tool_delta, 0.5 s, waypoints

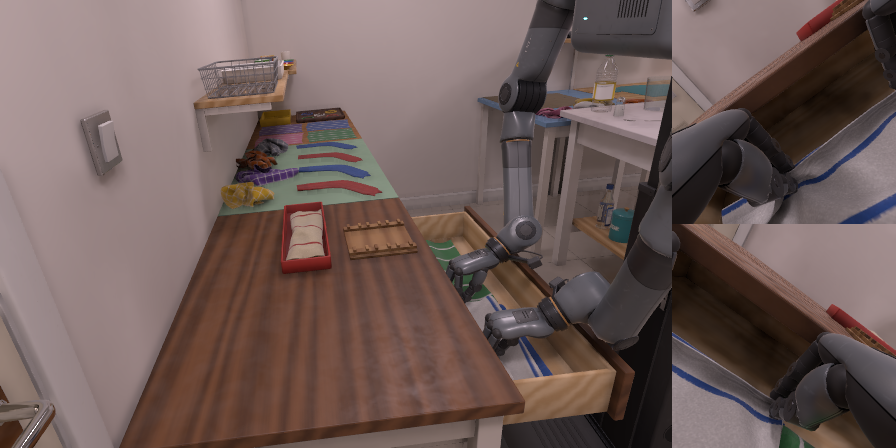R 243 612 876, -32 94 -10, -94 -32 -8, 0, tips 17 36 125, 24 50 125, 6 54 126, -13 48 121. L 262 621 700, -33 94 9, 94 33 -1, 0, tips 16 -38 124, 24 -50 125, 6 -49 126, -13 -48 121. Base. Camera 1325, -3 41 91, 100 8 0

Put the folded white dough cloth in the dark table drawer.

R501504501495501501500t503529488i499484493m500490495r500501500 L498494502505499498500t504473489i499515493m500509495r500500500
